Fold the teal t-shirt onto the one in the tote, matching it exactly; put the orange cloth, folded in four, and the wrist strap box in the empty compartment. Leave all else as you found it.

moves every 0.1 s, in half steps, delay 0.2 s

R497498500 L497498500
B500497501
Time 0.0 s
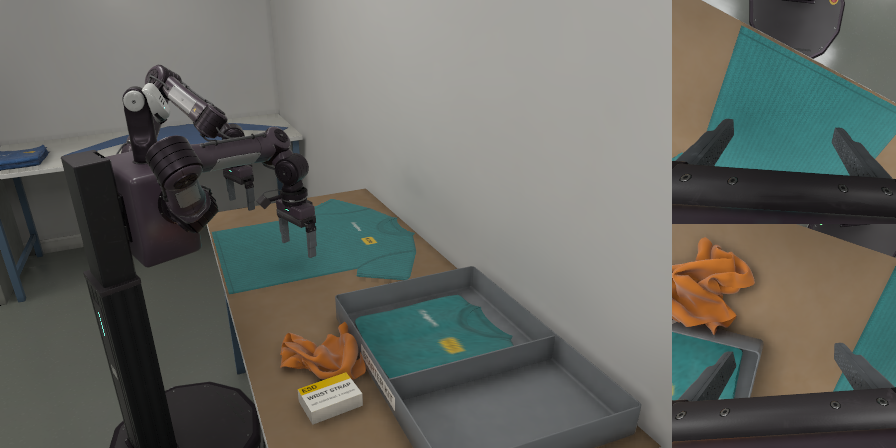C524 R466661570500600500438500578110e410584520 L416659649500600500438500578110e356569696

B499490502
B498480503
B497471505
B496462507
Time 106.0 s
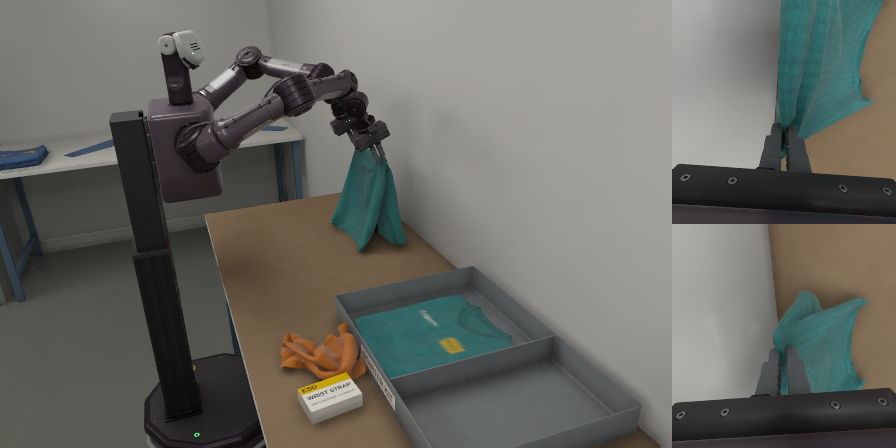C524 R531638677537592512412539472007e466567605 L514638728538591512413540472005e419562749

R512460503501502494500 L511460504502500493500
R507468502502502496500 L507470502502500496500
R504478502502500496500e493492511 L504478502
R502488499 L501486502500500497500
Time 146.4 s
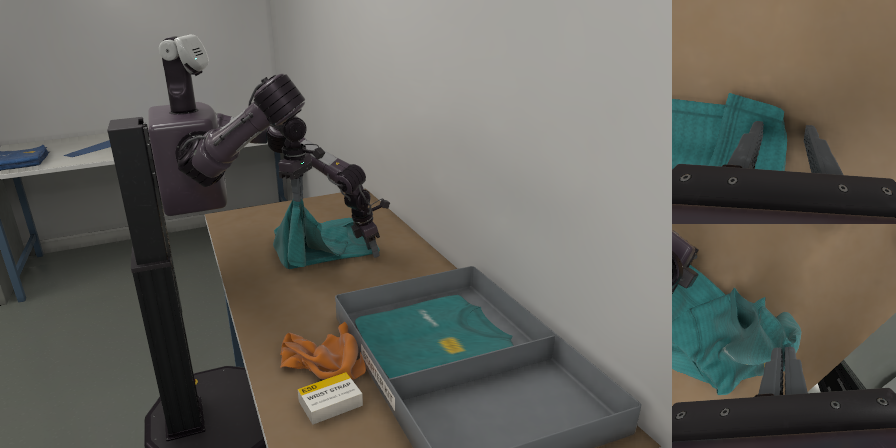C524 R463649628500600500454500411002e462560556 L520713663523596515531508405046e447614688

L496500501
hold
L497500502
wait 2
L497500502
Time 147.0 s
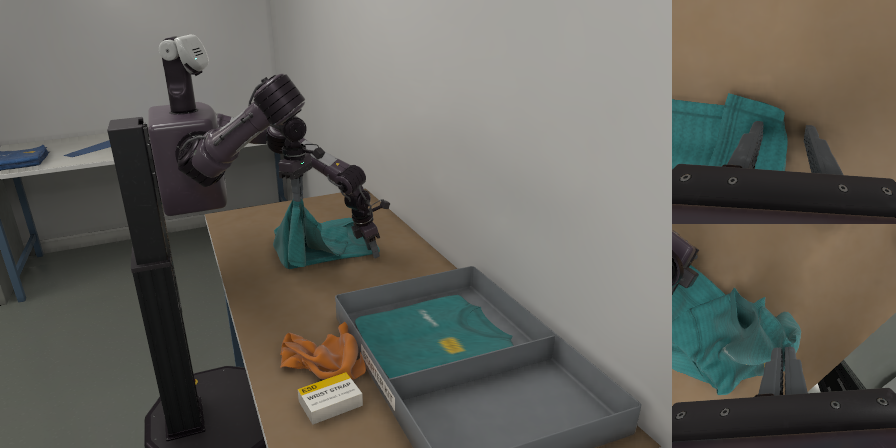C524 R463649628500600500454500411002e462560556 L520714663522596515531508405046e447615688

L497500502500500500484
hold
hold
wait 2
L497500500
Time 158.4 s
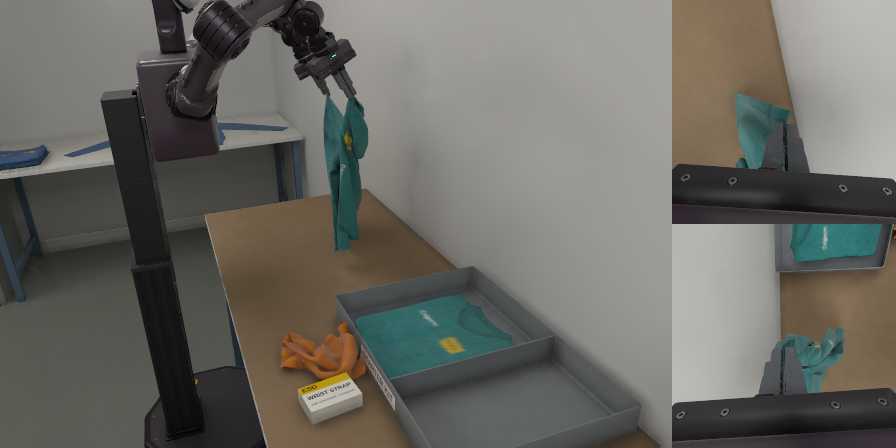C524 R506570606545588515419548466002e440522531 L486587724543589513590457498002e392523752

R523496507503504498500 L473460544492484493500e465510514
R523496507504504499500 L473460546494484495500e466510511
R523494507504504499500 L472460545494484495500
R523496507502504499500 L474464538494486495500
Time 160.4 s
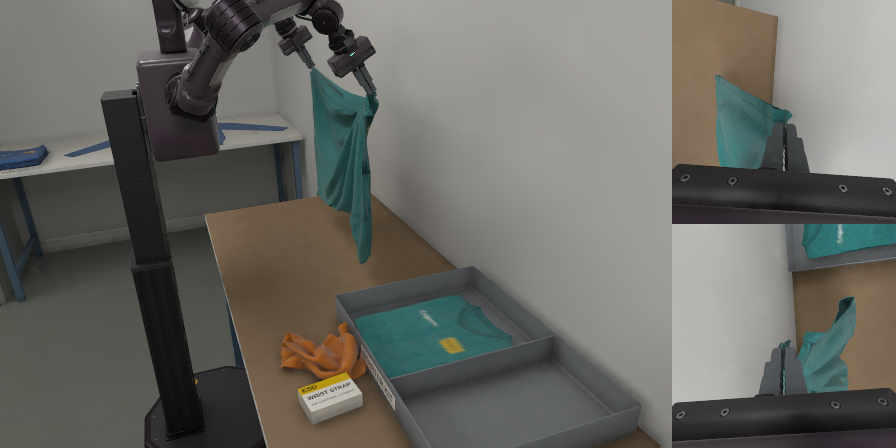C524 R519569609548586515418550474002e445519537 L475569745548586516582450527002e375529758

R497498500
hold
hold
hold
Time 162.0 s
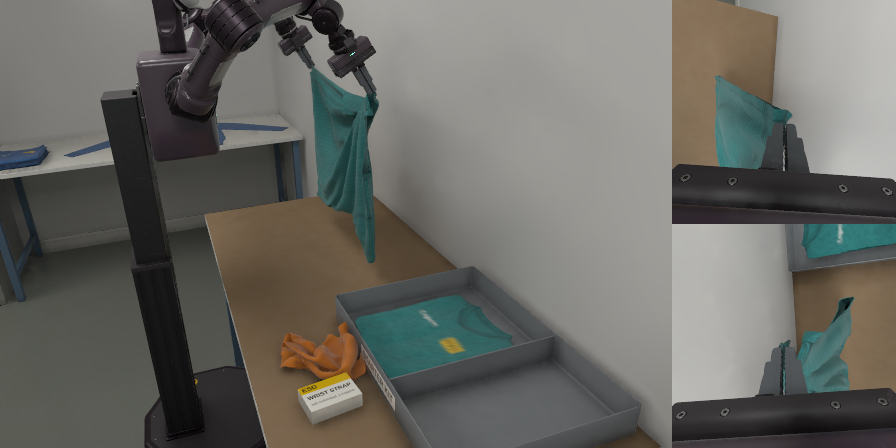C524 R519569609548586515418550474002e445519537 L475569745548586516582450527002e375529758

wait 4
R499498498
R505498496 L502498503
R512500496502500499500 L507498509500500497500
R516500495502500496500 L510500513
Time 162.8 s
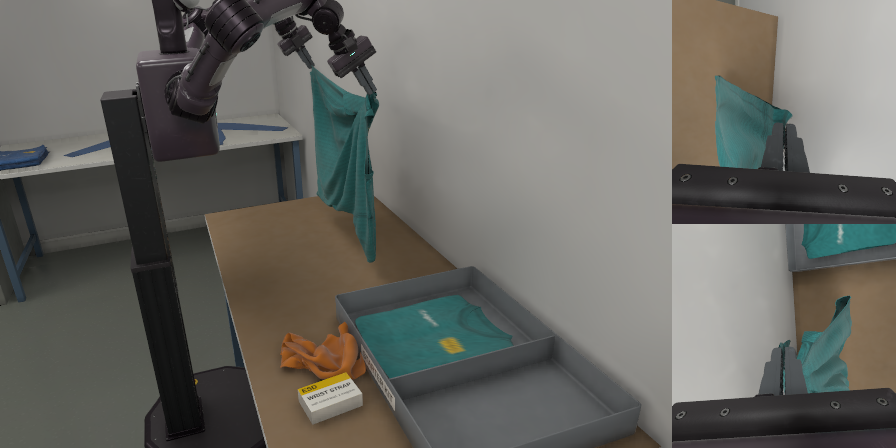C524 R519569609548586515418550473002e445519537 L475569745548586516582450527002e375529758

R516500495 L511500514500500497500
R515498493500500497500 L510498513
R514498495500500497500 L507498512502500496500
L503498508
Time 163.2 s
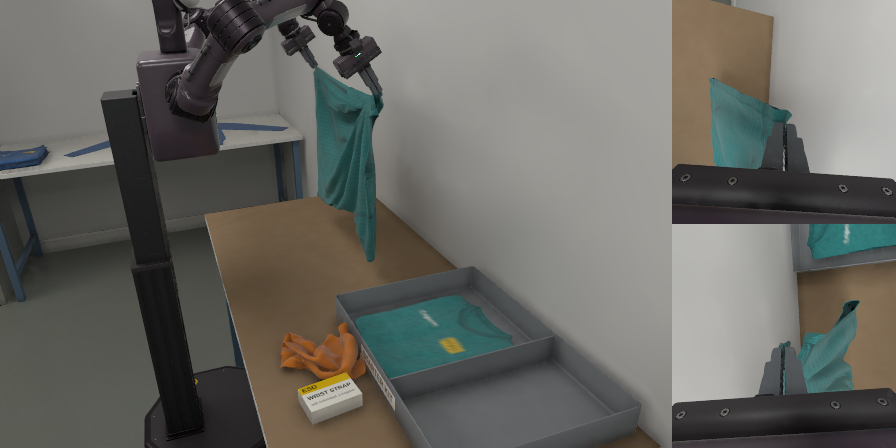C524 R523569609549586516419552474002e446520537 L478569748549586516581448527002e376529759

hold
hold
hold
hold
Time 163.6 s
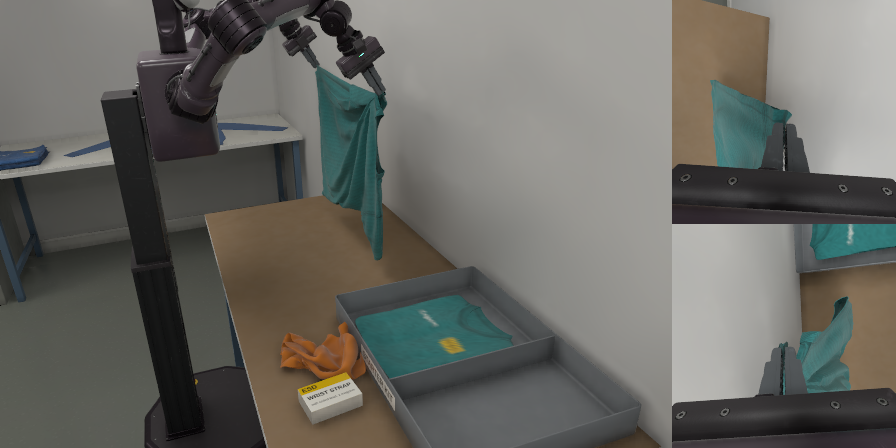C524 R525569608550585516419553474002e447520537 L479569750551585516581447526002e376530759

hold
hold
hold
hold
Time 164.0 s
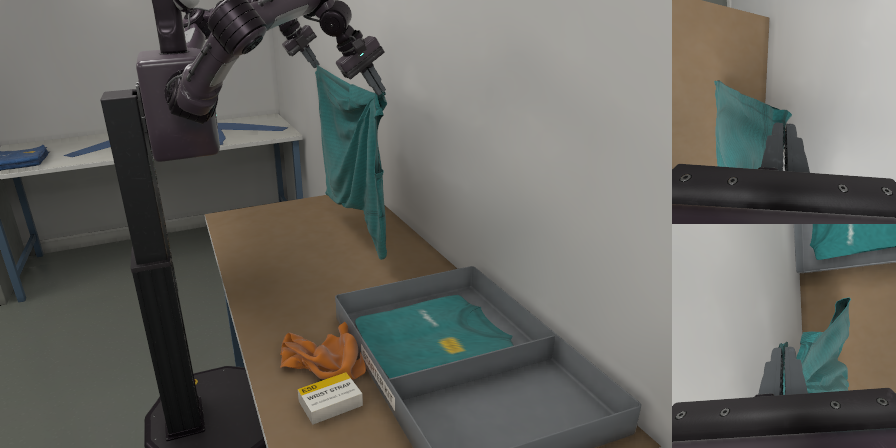C524 R525569608550585516419553474002e447520537 L479569750551585516581447526002e376530759

hold
hold
hold
hold
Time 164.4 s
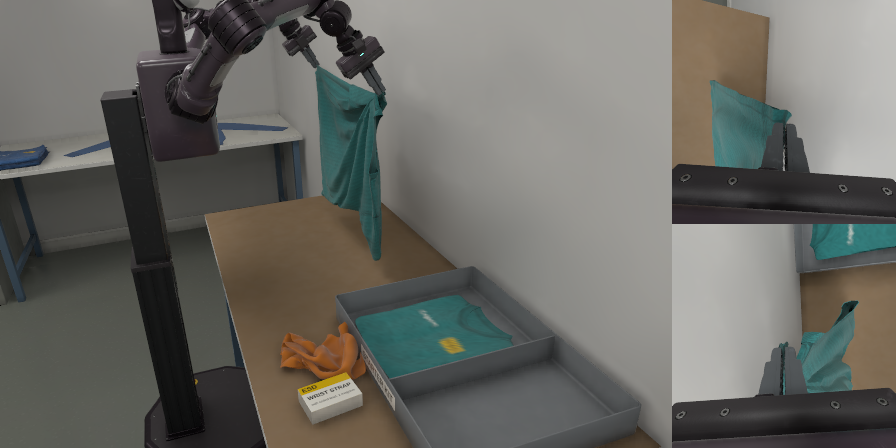C524 R524569608550585516419553474002e447520537 L479569750551585516581447526002e376530759

hold
hold
hold
hold
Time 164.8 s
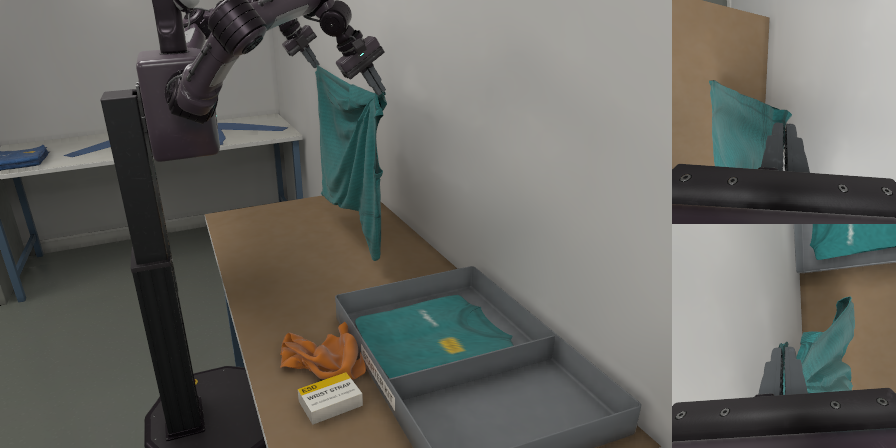C524 R525569608550585516419553474002e447520537 L479569750551585516581447526002e376530759

hold
hold
hold
hold
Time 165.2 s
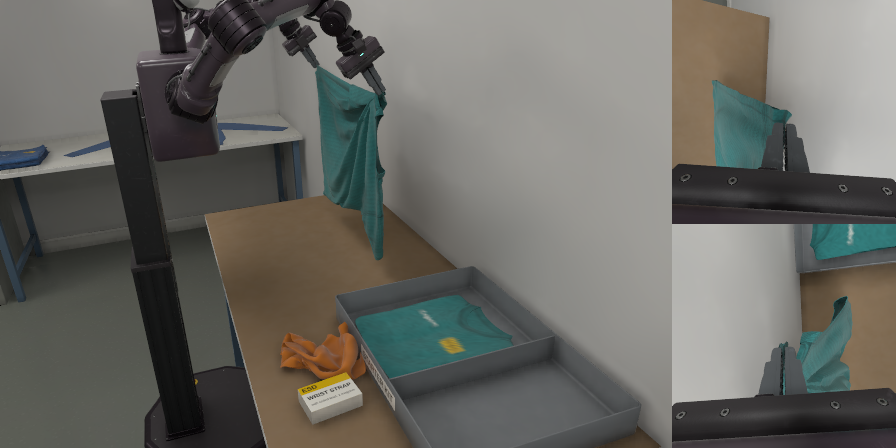C524 R525569608550585516419553474002e447520537 L479569750551585516581447526002e376530759

hold
hold
hold
hold
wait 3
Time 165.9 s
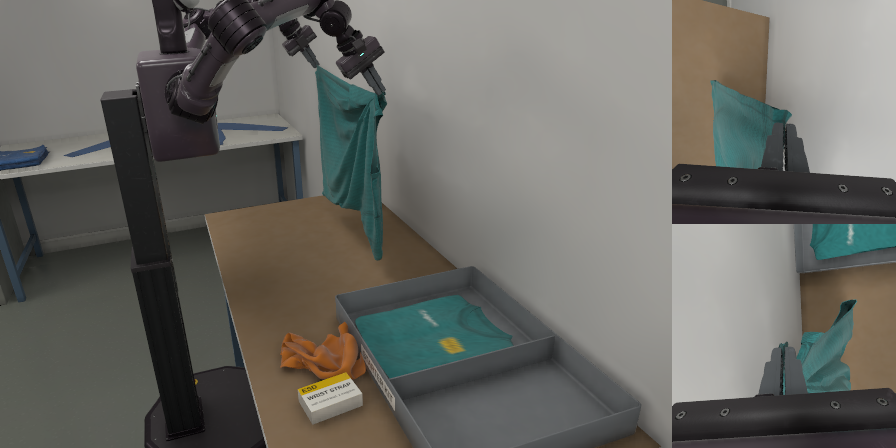C524 R525569608550585516419553474002e447520537 L479569750551585516581447526002e376530759

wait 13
R507498499500500497500 L505498504
R518498501 L516498508
R521500501500500497500 L519498508500500497500
R521502501 L520498510e511490494
R521498501502500496500 L517498509
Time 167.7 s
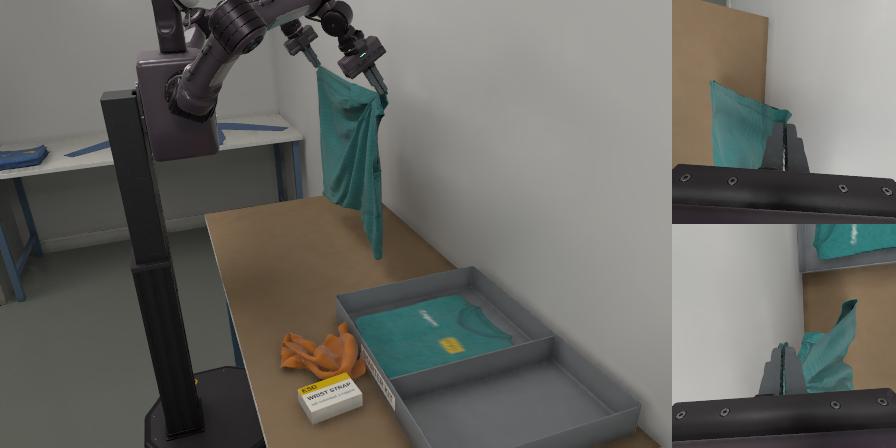C524 R527569609551584517420554474002e447520538 L480569751551585516581447526002e377529758

R518496501 L516496508502500496500
R517498499 L516498508
R516498501500502497500 L515496509
R511498501 L508498507
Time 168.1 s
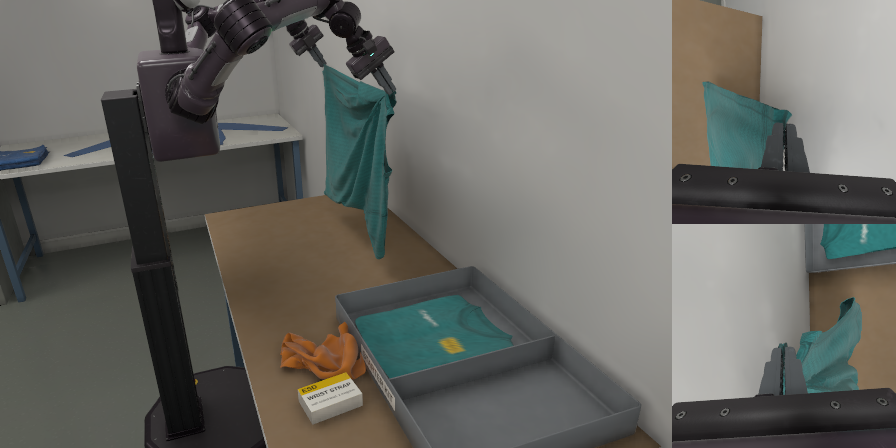C524 R532569609552583517421555474002e449520539 L485569753552584516580445526002e379528758

hold
L497498500
hold
hold
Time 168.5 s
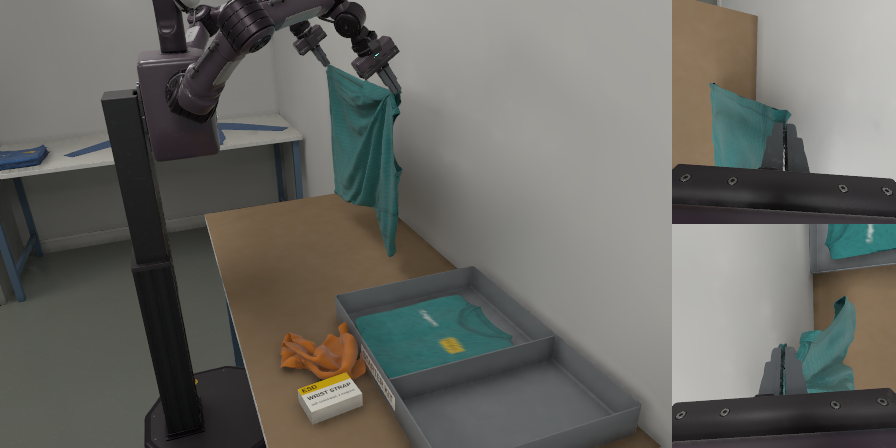C524 R535569610553583517421556475002e450520541 L488569754553583517579445526002e381527757

hold
hold
hold
hold
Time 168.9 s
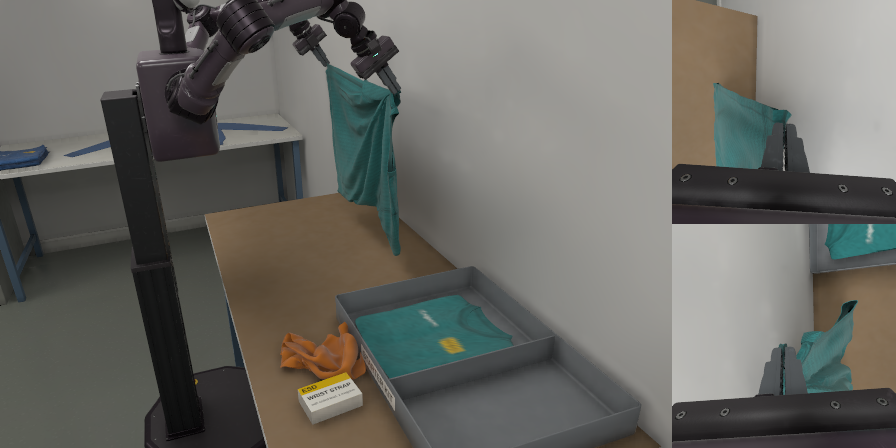C524 R535569610554583517421556475002e450520541 L488569754553583517579445526002e381527757

hold
hold
hold
hold
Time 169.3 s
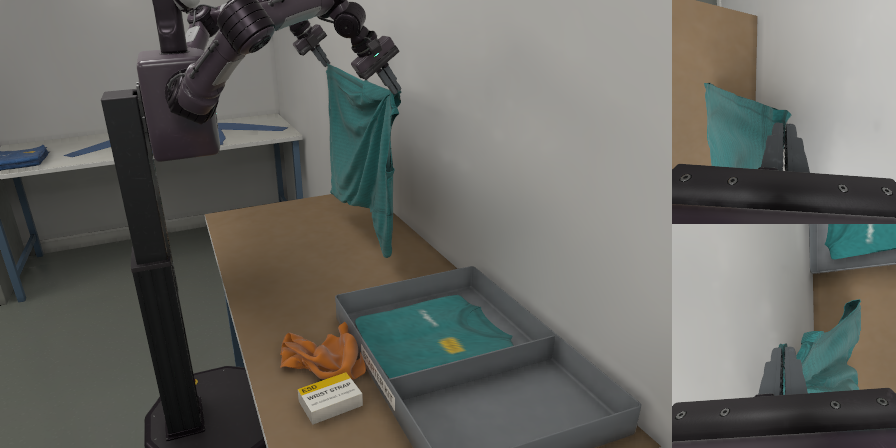C524 R535569610553583517421556475002e450520541 L488569754553583517579445526002e381527757

hold
hold
hold
hold
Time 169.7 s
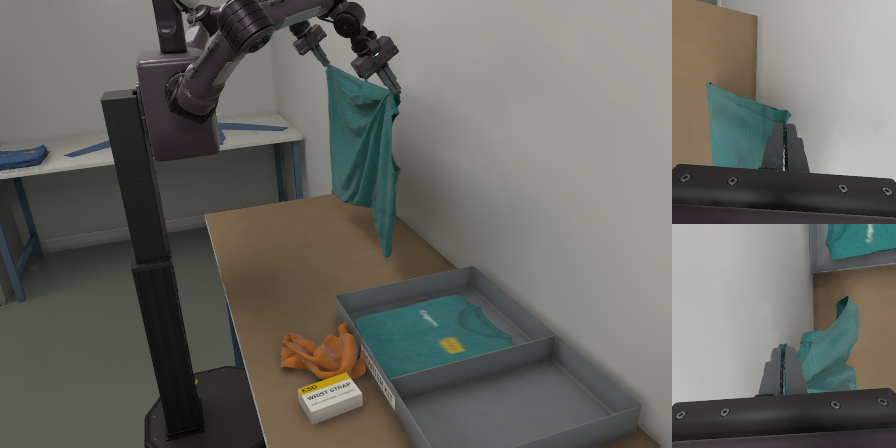C524 R535569610553583517421556475002e450520541 L488569754553583517579445526002e381527757

hold
hold
hold
hold
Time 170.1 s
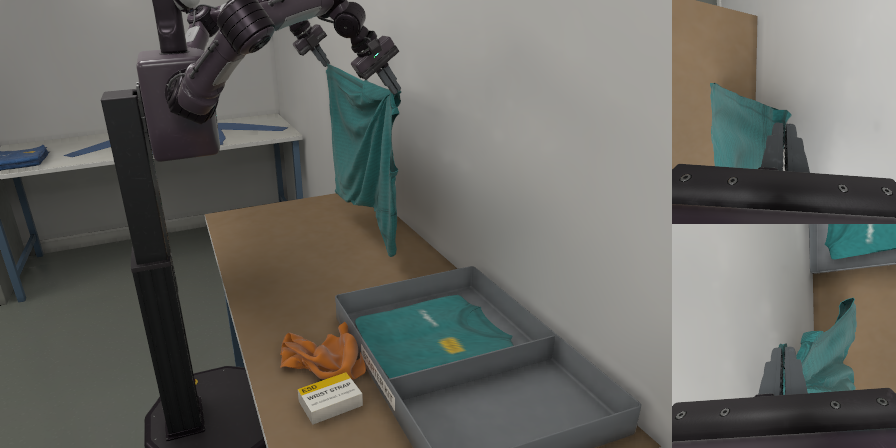C524 R535569610553583517421556475002e450520541 L488569754553583517579445526002e381527757

hold
hold
hold
hold
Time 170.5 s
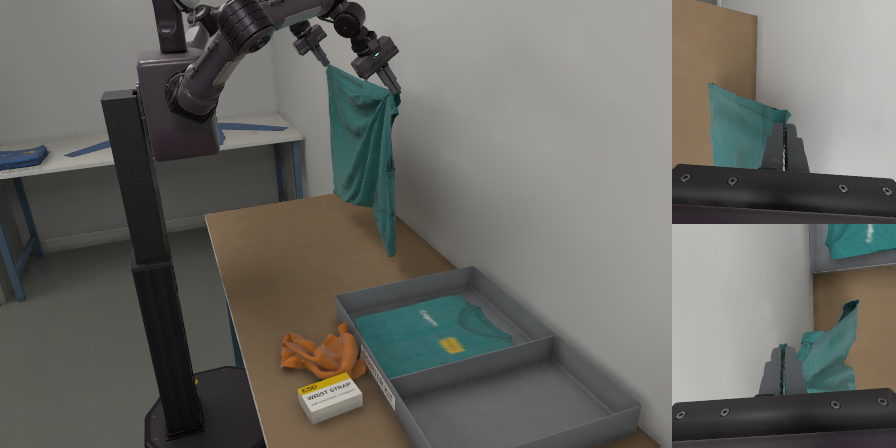C524 R535569610553583517421556475002e450520541 L488569754553583517579445526002e381527757

hold
hold
hold
hold
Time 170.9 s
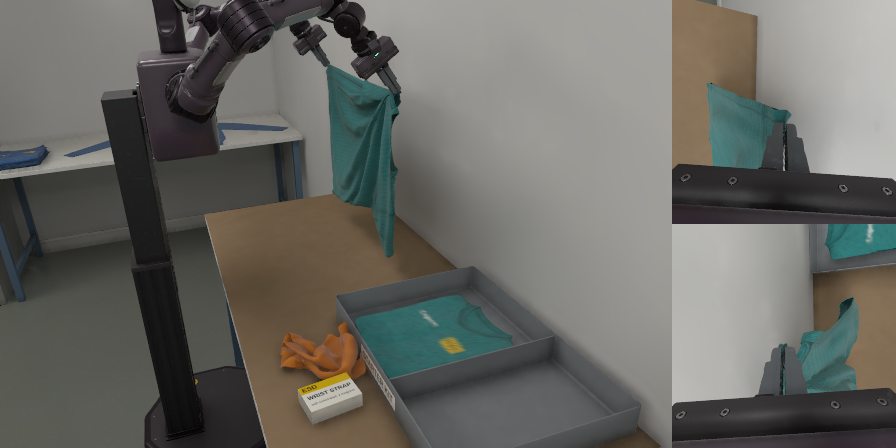C524 R535569610553583517421556475002e450520541 L488569754553583517579445526002e381527757

hold
hold
hold
hold
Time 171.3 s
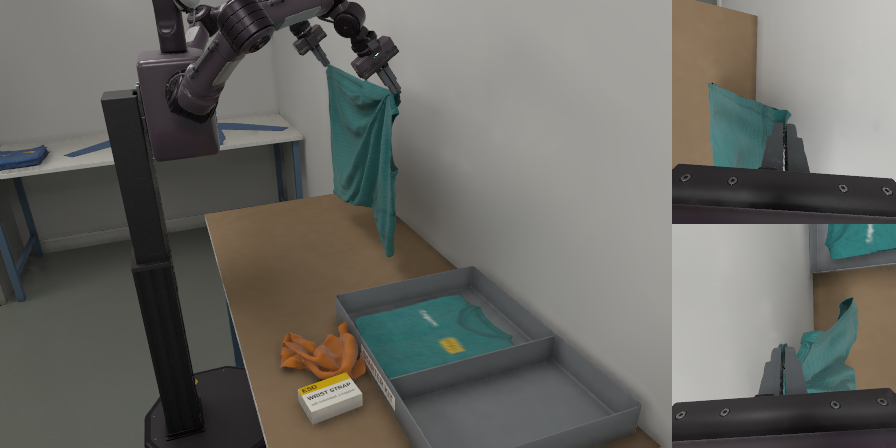C524 R535569610553583517421556475002e450520541 L488569754553583517579445526002e381527757

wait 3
R502498503 L502498506502500499500
R509498511500500497500e517504512 L509498511
R516500521e525508519 L516498521502498496500
R522500526502500496500 L524498527
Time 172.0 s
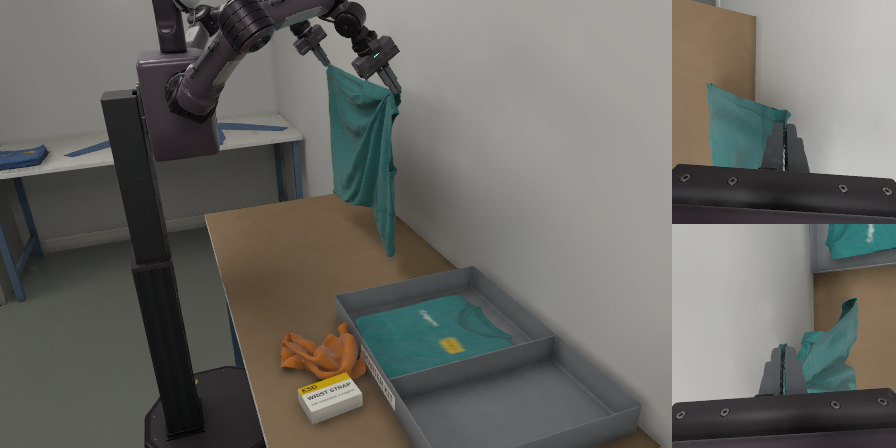C524 R535569611554583517421556475002e451520541 L489569755553583517579444525002e381527757

R529500533 L527500532501500494500
R533500535501500494500 L530502535502500493500
R533502535502500493500 L531502537502500493500
R532502531502500493500 L533502533502500493500
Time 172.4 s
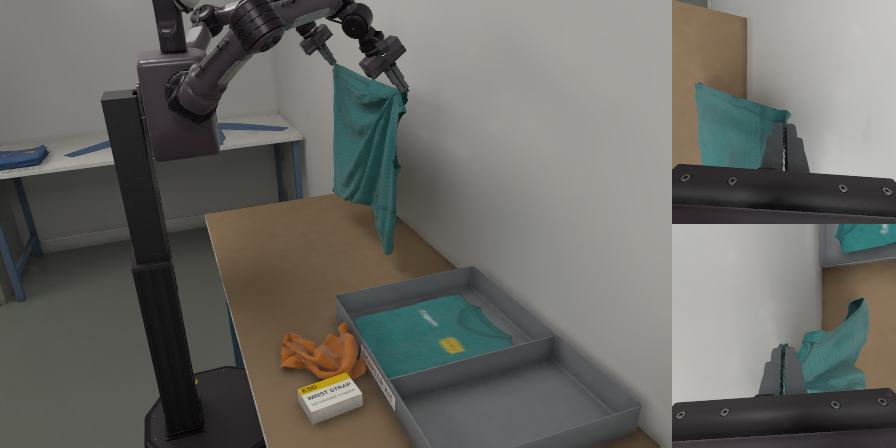C524 R542570617555581518423558475002e455520546 L495569761555581518577442525002e383528757

R532502525502500493500 L534502527504498492500
R534504521502500493500 L536502523
R536506517 L535504519504500495500e530494489
R539508515501500494500 L537506515502500493500
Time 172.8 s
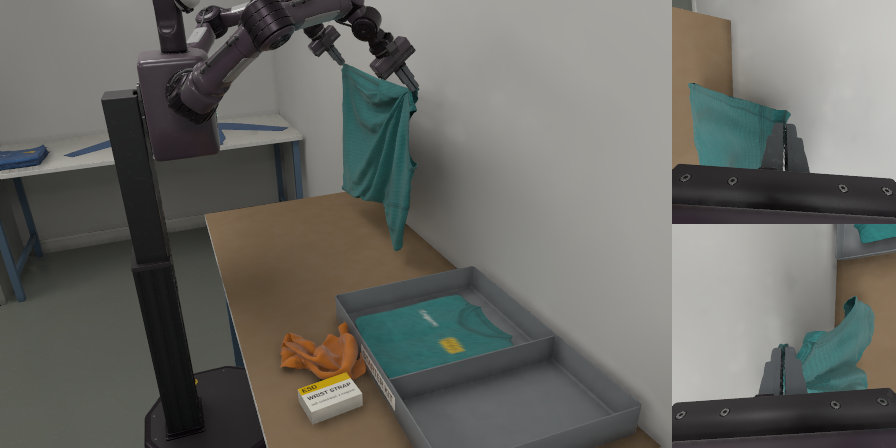C524 R549571625559578519425562476002e460520553 L503571769559578519575438524002e387529757

R540512512501500494500 L539510515
R541516514502500496500 L541516514502500496500
R543522512e522512538 L543522512502500496500
R541528511502500496500e524514537 L543526512502500496500
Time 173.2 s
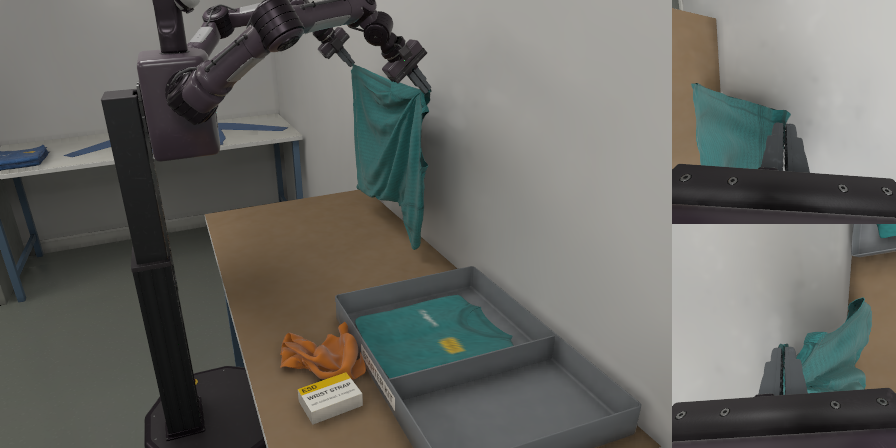C524 R559573629561576520427565476002e464522559 L512573773561576520573436524002e394528755

R536530510e522518531 L537530512
R528532506 L526530508502500496500
R511530501500500497500 L511530501
R494528495 L493528498500498500500
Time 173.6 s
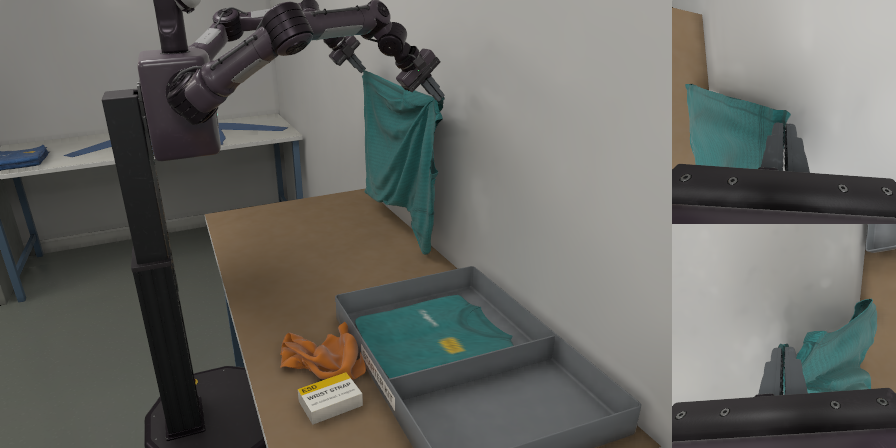C524 R568580632562575521428566477002e468524565 L522580776563575521572434523002e402530753

R476528488500500500500 L474528492
R461530485500500503500 L461528485498500501500
R456530483500502503500 L455530484500500503500
R455530484498502504500 L456532486498500504500
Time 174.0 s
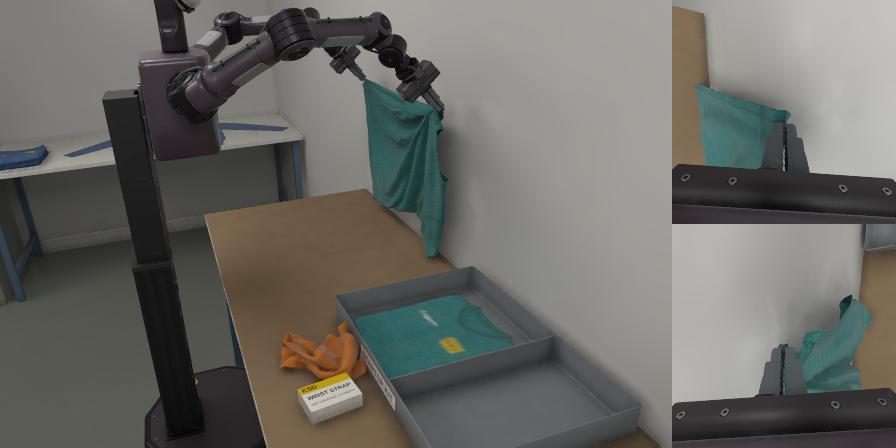C524 R567587631562575521429566476002e470527564 L520587775563575521571434523002e401534755

R461534485498500504500 L460534488498500504500
R465534487498500504500e504522479 L463534488498500504500e484522512
R466534486498500504500 L465532487498500504500
R465534484498500504500 L465532487501500504500
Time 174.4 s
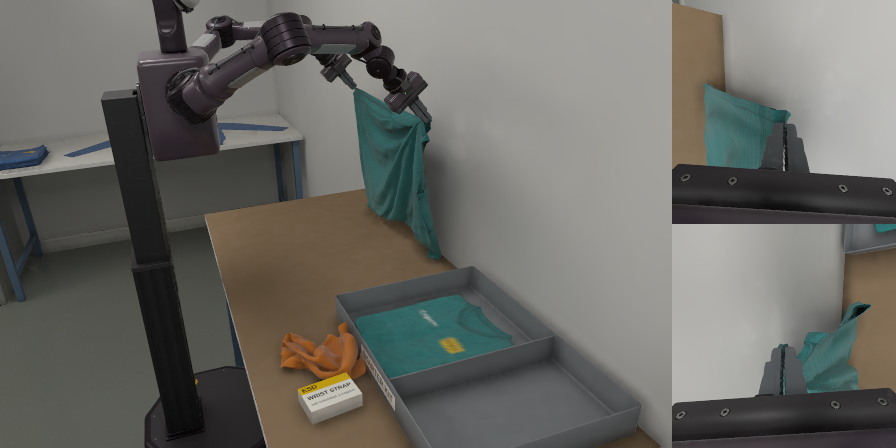C524 R558595628561577520427564476002e468529557 L511594772561577520573436524002e394537759

R463534485500500503500 L465532487501500504500
R462534487500500503500 L463532488498500504500
R465534487498500504500 L463534488498500504500
R465534487499500506500 L465534487e487526510
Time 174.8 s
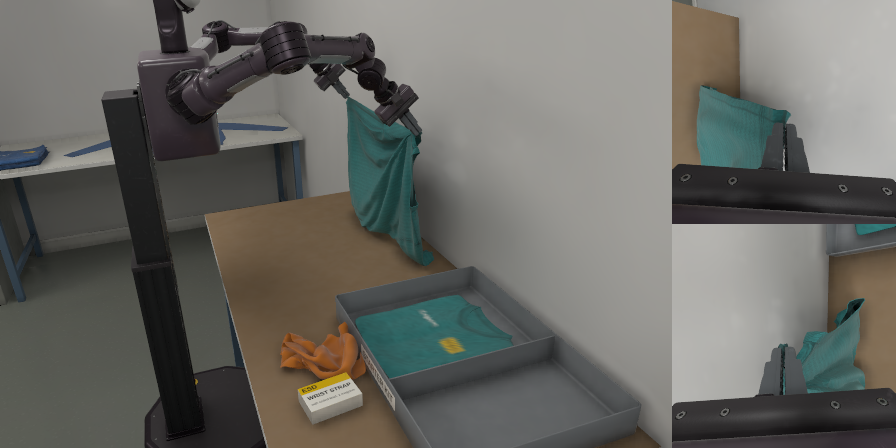C524 R550603626559579519425562475002e468533552 L504602770558579519575439524002e389541762

R466534489499500506500 L466534489498500504500e489526509
R466534489498500504500 L464534490
R466534486e503526488 L466534489500500503500
R466534486498502504500e503530485 L466534489498500504500
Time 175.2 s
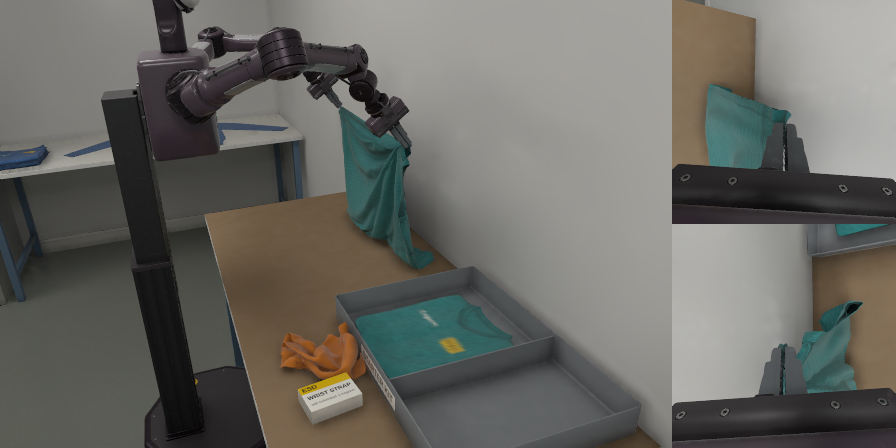C524 R543610624555581519423559475002e467536548 L497610768556581518577441525002e384546764

R466534486e503522490 L465534487498500504500
R467534487498500504500e499512493 L466534489499498506500
R466534486498500504500e499510493 L466534489
R466534489498500504500e499510493 L466534489500500503500
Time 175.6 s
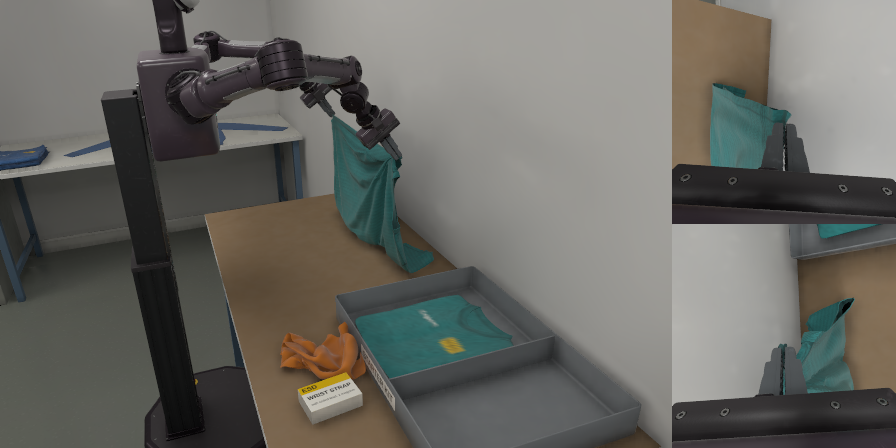C524 R536618621554583517421556475002e467541545 L489618765554583518579444525002e379550765

R465534487498500504500e499512493 L466534489498500504500
R465534487498500504500e499512493 L466534489498500504500
R466534486500500503500e498510494 L465534487498500504500e488522504
R466536486500500503500e498516491 L466534489
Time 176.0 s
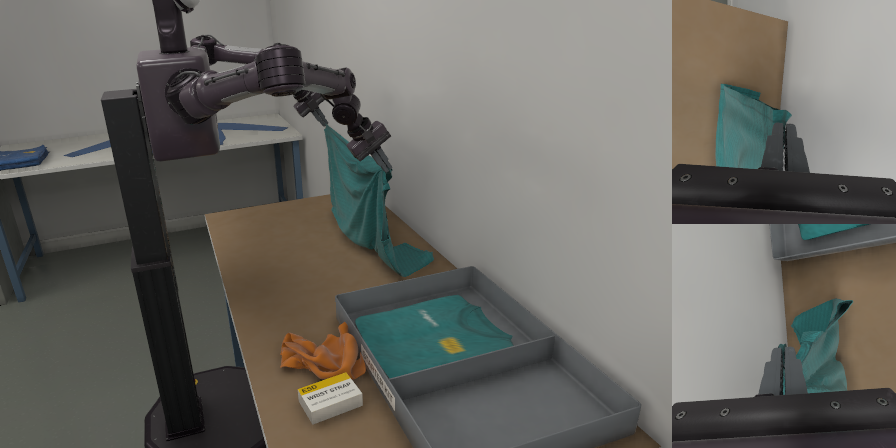C524 R529626619551584516420553474002e466543542 L482626763551584517580446526002e375553766

R467534487498500504500e500524490 L466534489500500503500
R466534489499500506500e501528492 L466532489499500506500
R465534487499500506500 L466534489
R466534486498500504500 L465534487498500504500
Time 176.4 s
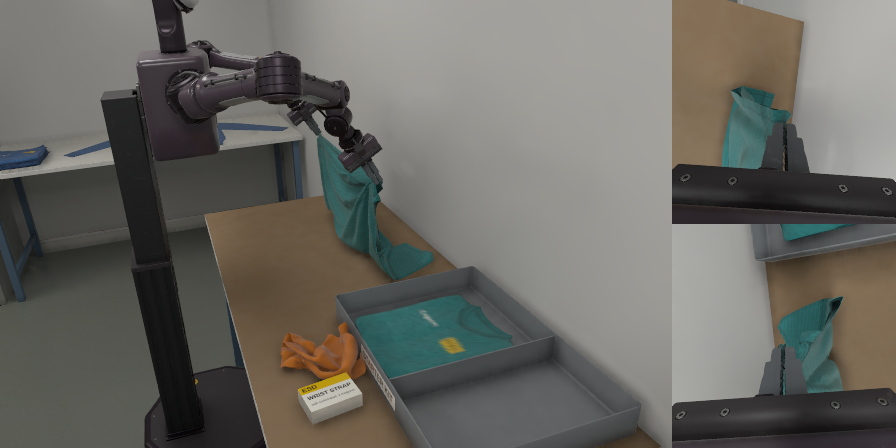C524 R522634617548586516418551473002e465547539 L475634761549586516582449527002e370557766

R466534486498500504500 L465534487498500504500
R465532487 L466534489499500506500
R465534487498500504500 L466534489
R466534489498500504500 L466534489498500504500
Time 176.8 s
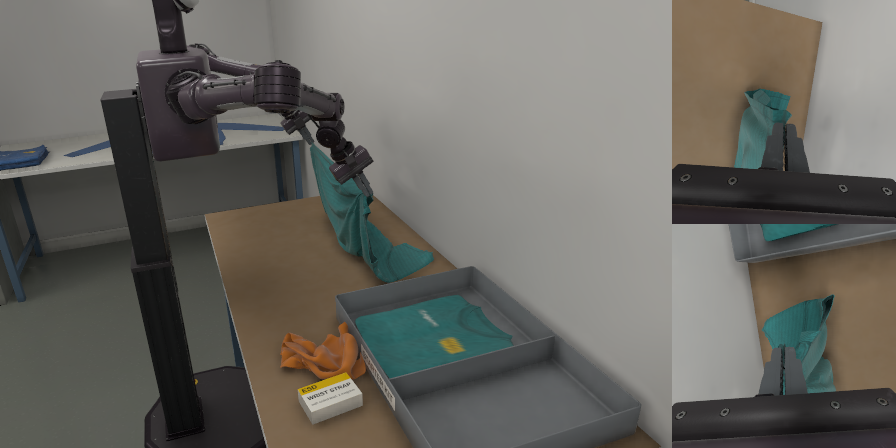C524 R514642614545588515417548473002e464551537 L468642758546588515583452527002e367559766

R467534487498502504500e498524494 L466534489498500504500
R465534487498500504500e497526492 L464534490499500506500
R465536487498500504500 L466532489499500506500
R467534487499500506500 L465532487498500504500
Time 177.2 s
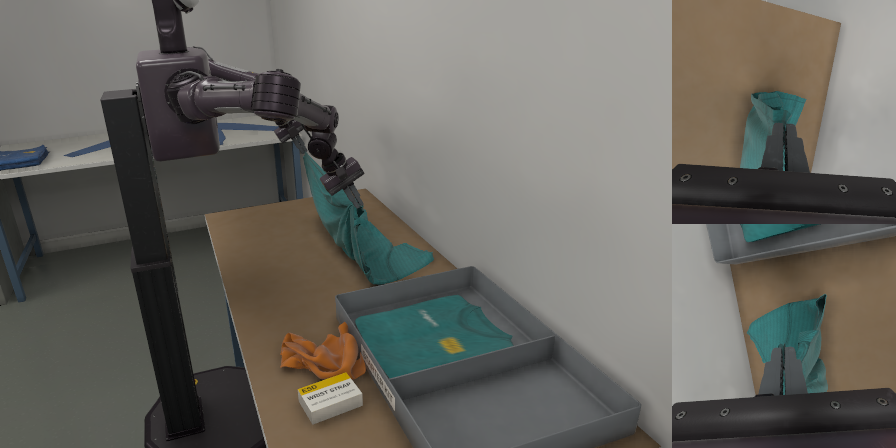C524 R507650612543589514415545472002e463555535 L461650756543589514585455528002e363562766

R466534486499500506500 L465534487498500504500
R465534487498500504500 L466534489498500504500
R465534487498500504500e495526494 L464534490498500504500
R467534487498500504500 L466534489500500503500
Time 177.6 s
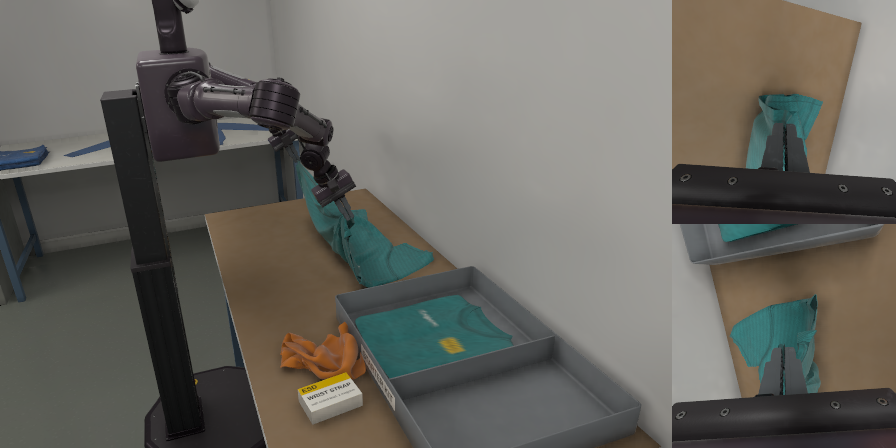C524 R500658609539591513413541472002e462559534 L454658753540591513586458528002e360564766

R470530488 L470528491501500504500
R475524491500500503500 L475524491
R481518492 L479518493500500503500
R485512494 L485512494
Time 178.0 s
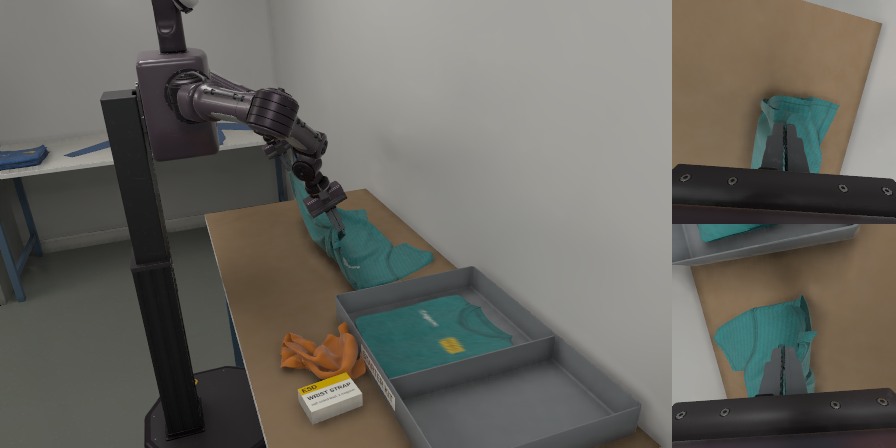C524 R493665607537592512412539471002e461564532 L447665752537592513588461528002e358565765

R489506496498500501500 L490506497
hold
hold
hold
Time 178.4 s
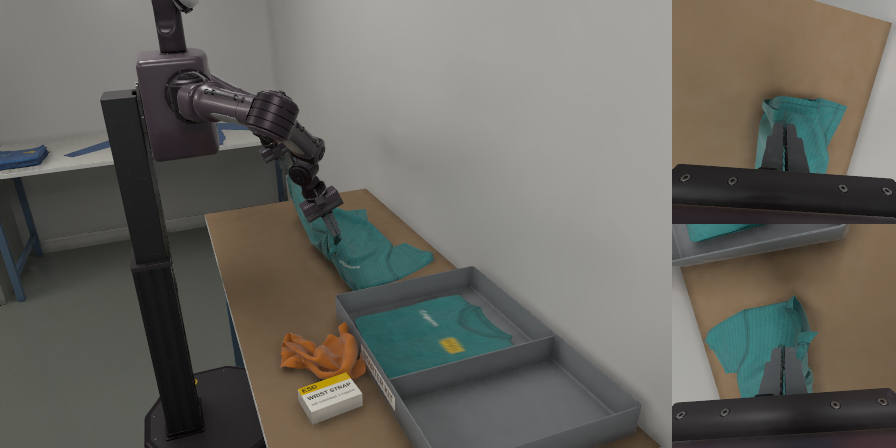C524 R491668606536593512412537471002e461565532 L444668751536592512588462528002e358565765

hold
hold
R500500497 L499496498
hold
L499498498
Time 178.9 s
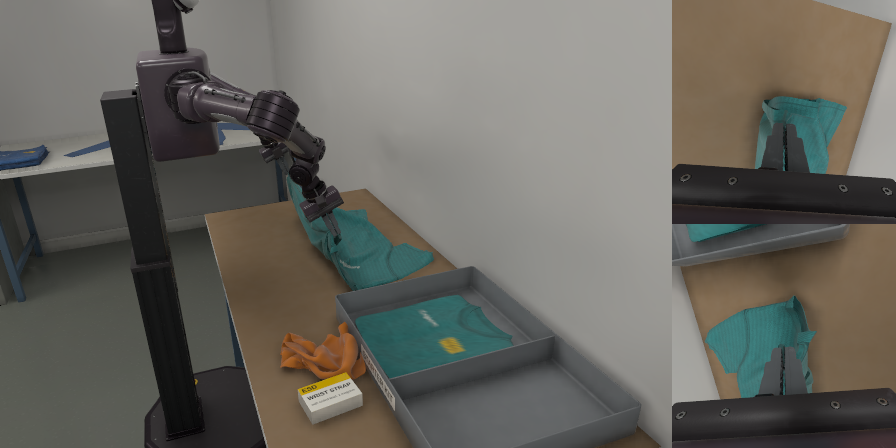C524 R491668607536593512412537471002e461565532 L445668751536592512588462528002e357565765

hold
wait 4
R495500496 L493500498498500501500
R488504494 L489504496
R484508492501500502500 L484508495
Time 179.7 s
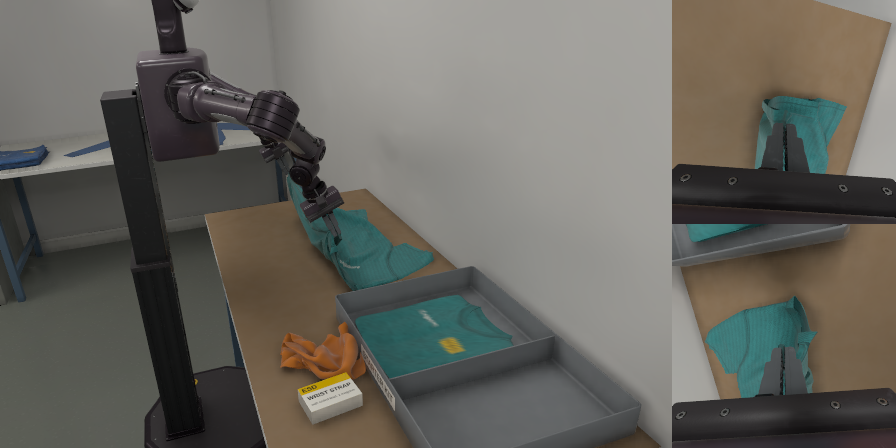C524 R491668606536593512412537471002e461565532 L445668751536592512588462528002e358565765

R479510493e492510493 L478510492
R474514490498502501500e494518492 L474514490500500503500
R471516489498502501500e494516495 L470518491498498504500
R471518489500500503500 L470518491
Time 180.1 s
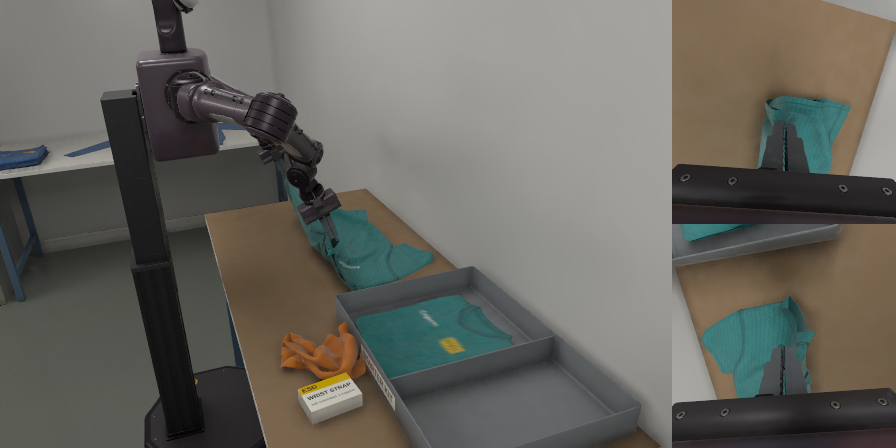C524 R488670606535593512412537471002e459566531 L442670750536593512588462528002e356566765

R471520489500500503500 L471518489500500503500
R473520488 L471520489
R474520490498500501500 L471520489500500503500
R473522491500500503500e491518495 L473522491
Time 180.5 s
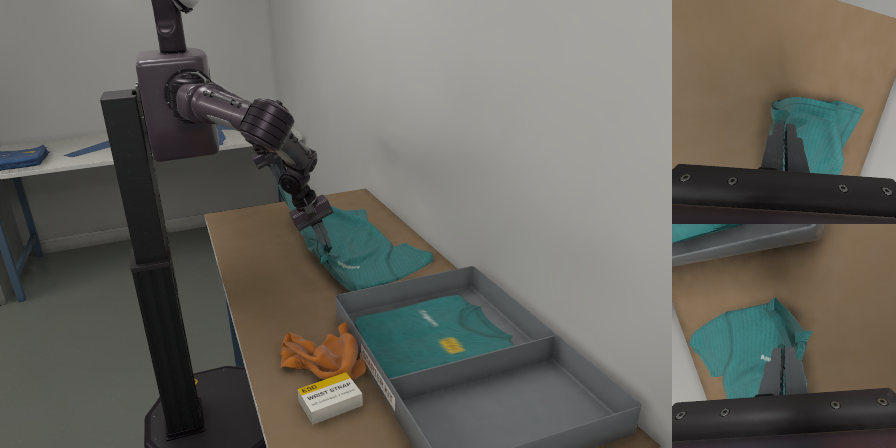C524 R482674604533594511411535471002e458569529 L436674748533594511589465529002e354566764

R475522491e488518491 L474522492498500501500
R477524490 L474524492
R475524491498500501500 L475524491
R475526491 L478524492501500502500
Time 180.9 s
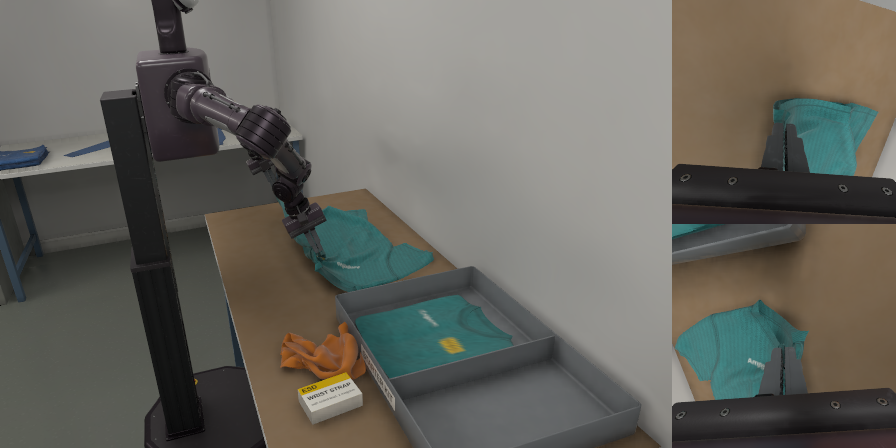C524 R477679602532594511410534471002e456572528 L430679746532594510589467530002e352567764

R478528492 L478526492500500503500
R478528492501500502500e488520494 L478526492
R478526492 L477526493
R476526488498500501500 L477526493
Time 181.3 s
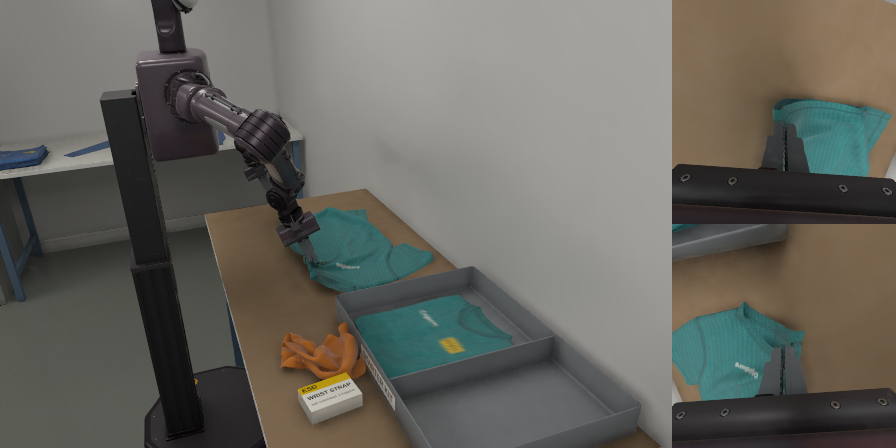C524 R472685600531594510410533471002e455575528 L425685744531595510590468530002e354567764

R477526490 L477524493500500503500e510508500
R477526493 L475526491e510508500
R477524493e492516499 L475526491e510508500
R475524491501500502500e490516497 L475524491e509506498
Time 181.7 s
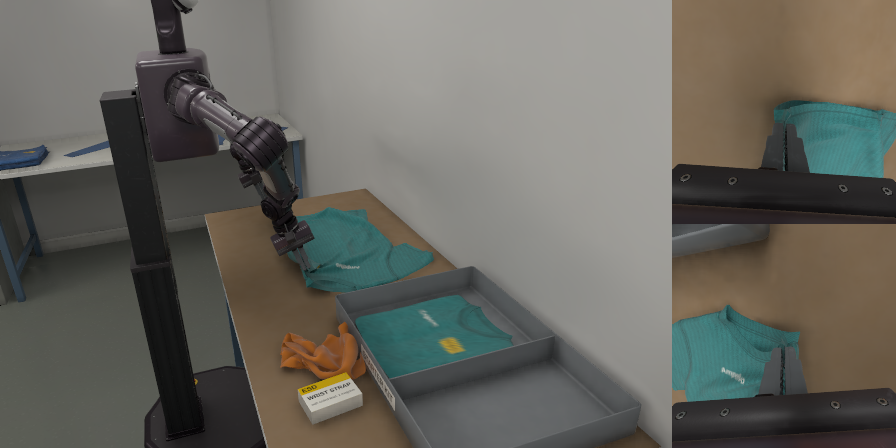C524 R467691599530595510410532471002e454579528 L421691743530595510590469530002e356568765

R473524488 L474522490e504508499
R474522490500500500500 L475520491e504510499
R474522490e493516501 L473524491
R473522491e488520497 L474522492
